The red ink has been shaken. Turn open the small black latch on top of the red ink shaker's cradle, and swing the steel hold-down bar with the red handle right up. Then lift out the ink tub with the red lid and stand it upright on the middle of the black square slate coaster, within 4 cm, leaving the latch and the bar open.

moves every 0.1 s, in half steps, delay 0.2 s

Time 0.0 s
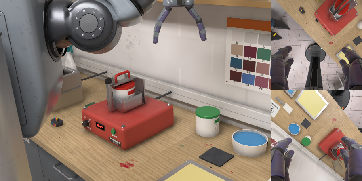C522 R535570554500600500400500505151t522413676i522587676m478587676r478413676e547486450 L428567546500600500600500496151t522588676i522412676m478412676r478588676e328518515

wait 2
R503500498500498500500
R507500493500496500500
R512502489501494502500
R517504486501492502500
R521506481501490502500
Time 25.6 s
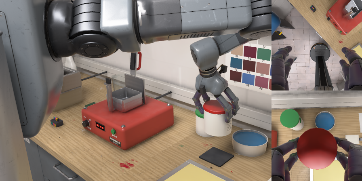C522 R567639534525594523568500426093t523443676i522556676m478556676r478446676e564529424 L396567543500600500600500496151t522588676i522412676m478412676r478588676e301522499

R496544498
R499562498
R499574498
R498576497
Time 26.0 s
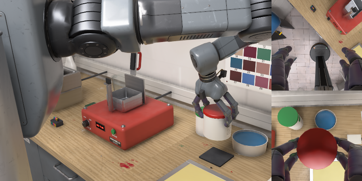C522 R567645534525594523568500426093t523443676i522556676m478556676r478446676e564531426 L396567543500600500600500496151t522588676i522412676m478412676r478588676e301522499

R498566497
R496552498
R497532499
R498518497
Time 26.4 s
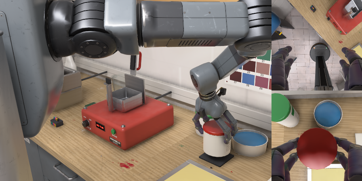C522 R567662534524594523568500426093t523443676i522556676m478556676r478446676e564539432 L396567543500600500600500496151t522588676i522412676m478412676r478588676e301522499

R498506497
R496500498
hold
R499502498
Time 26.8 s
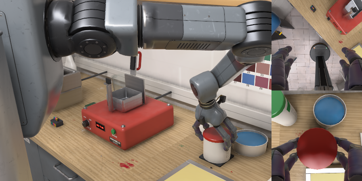C522 R567668534525594523568500426093t523443676i522556676m478556676r478446676e563542434 L395567543500600500600500496151t522588676i522412676m478412676r478588676e301522499

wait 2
R499504498t500509499i500485499m500484499r500515499
Rt500503500i500495500m500495500r500505500
R499502498t500499500i500501500m500501500r500499500
R499500498t500498500i500502500m500502500r500498500
Rt500497500i500503500m500503500r500497500
R499498498t500496500i500504500m500504500r500496500
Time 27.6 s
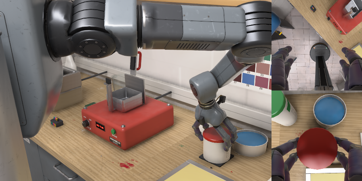C522 R567668534525594523568500426096t523442676i522557676m478557676r478445676e563542435 L395567543500600500600500496151t522588676i522412676m478412676r478588676e301522499

Rt500488500i500512500m500511500r500487500
R500494500m500511500r500487500
R500488500
R499480498
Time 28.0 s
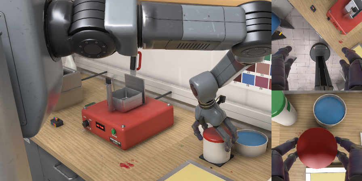C522 R567668534525594523568500426117t523431676i522568676m478567676r478433676e563542434 L395567543500600500600500496151t522588676i522412676m478412676r478588676e301522499

R495466496t499500500
R492450491
R486430487
R481416484
